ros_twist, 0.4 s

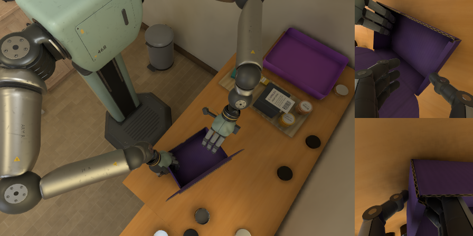R 516 -159 29, 37 19 -91, 11 96 25, 4, tips 0 -16 144, 23 9 144, 0 6 143, -23 3 142. L 590 16 144, 8 -47 -88, 0 88 -47, 52, tips 0 37 144, 23 -33 147, 0 -33 147, -23 -33 147. Base. Camera 618 -241 957, -24 28 -93, 75 66 0

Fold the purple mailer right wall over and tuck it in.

right_twist: {linear: {x: -0.001, y: -0.007, z: 0.001}, angular: {x: -0.32, y: 0.03, z: -0.14}}
right_gripper: {position: 0.000}
right_thumb: {thumb_x: 0.000, thumb_y: -0.003, thumb_z: 0.002}
right_index: {index_x: 0.000, index_y: -0.005, index_z: -0.001}
right_middle: {middle_x: 0.000, middle_y: -0.007, middle_z: -0.001}
right_ring: {ring_x: 0.000, ring_y: -0.011, ring_z: -0.004}
left_twist: {linear: {x: -0.034, y: 0.016, z: 0.047}, angular: {x: 0.03, y: -0.02, z: 0.01}}
left_gripper: {position: 0.038}
left_thumb: {thumb_x: 0.000, thumb_y: -0.017, thumb_z: -0.003}
left_index: {index_x: 0.000, index_y: 0.005, index_z: -0.002}
left_middle: {middle_x: 0.000, middle_y: 0.005, middle_z: -0.002}
left_ring: {ring_x: 0.000, ring_y: 0.005, ring_z: -0.002}
cmd_vel: {linear: {x: 0.000, y: 0.000}, angular: {z: 0.000}}
